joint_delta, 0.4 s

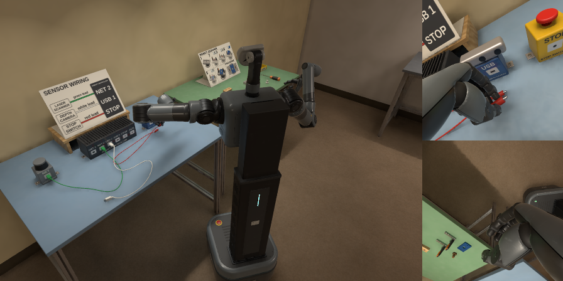R joints 15 39 32 102 71 -112 143, 540 -451 220, 67 69 -27, -27 -11 -96, 26, tips 17 25 124, 25 68 125, 6 68 125, -13 41 66. L joints 13 94 -40 122 44 -62 104, 503 427 76, 0 -14 -99, -65 -75 11, 6, tips 17 -34 123, 24 -57 125, 6 -57 124, -13 -42 57. Torso joints 684. Base. Camera -1068 467 1091, 78 -19 -60, -23 -97 0

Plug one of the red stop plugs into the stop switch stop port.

R500500500500500500501499t500500501i500500500m500500500r500500500 L549435524476596411583494t502484494i499509496m500509495r500499499 B500500500
